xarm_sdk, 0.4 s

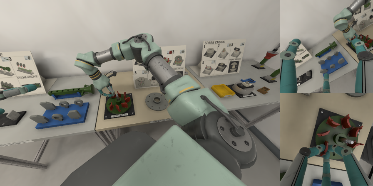R 528 -176 77, -18 -26 -95, -73 68 -6, 4, tips 0 -12 147, 8 5 145, -8 5 146. L 465 125 349, 73 -56 -40, -61 -79 0, 142, tips 0 82 147, 71 -41 147, -71 -41 147. Base. Head -40 46. Camera 88 -50 519, 54 -45 -72, -64 -77 0
right.set_servo_cartesian([527.6, -175.9, 76.5, -176.7, -18.2, -134.1])
right.set_gripper_position(26)
right.move_thumb(0.0, -11.5, 146.7)
right.move_index(7.9, 5.0, 145.3)
right.move_middle(-8.2, 4.9, 145.6)
left.set_servo_cartesian([465.2, 124.8, 348.7, 179.7, -66.6, -37.3])
left.set_gripper_position(850)
left.move_thumb(0.0, 82.0, 146.6)
left.move_index(71.1, -41.0, 146.5)
left.move_middle(-71.1, -41.0, 146.5)
base.move(0.0, 0.0, 0.0)
head.move(-39.5, 45.6)

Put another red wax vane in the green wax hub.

right.set_servo_cartesian([527.6, -172.5, 68.4, -177.3, -17.3, -137.7])
right.set_gripper_position(0)
right.move_thumb(0.0, 0.4, 140.7)
right.move_index(6.7, -2.0, 143.2)
right.move_middle(-5.4, -2.5, 142.4)
left.set_servo_cartesian([465.2, 124.8, 348.7, 180.0, -66.6, -37.5])
